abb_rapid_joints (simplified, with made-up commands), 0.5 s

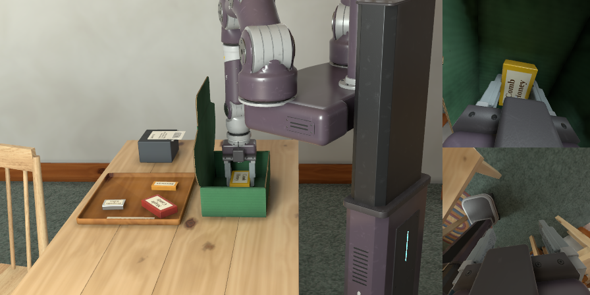R joints 72 20 16 110 0 34 -72, 174 -529 1078, 0 0 -100, 0 -100 0, 94. L joints -37 49 50 81 5 0 157, 308 4 805, 0 0 -100, 81 59 0, 58. Torso joints 825. Base. Camera -708 1179 1520, 63 -68 -36, -75 -66 -5
T_ROB_R: MoveAbsJ [71.6,20.3,16.2,109.7,-0.1,33.8,-71.5], v10, fine, tool0;
T_ROB_R: g_MoveTo 94.0;
T_ROB_L: MoveAbsJ [-36.6,48.8,49.6,81.4,5.2,0.2,157.3], v10, fine, tool0;
T_ROB_L: g_MoveTo 57.8;
Set_torso [825.0];
Set_base [0.0,0.0,0.0];

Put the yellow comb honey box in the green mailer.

T_ROB_L: MoveAbsJ [-36.6,49.3,48.9,81.8,5.2,-0.1,157.3], v10, fine, tool0;
T_ROB_L: g_MoveTo 72.8;
Set_base [0.1,0.0,0.0];
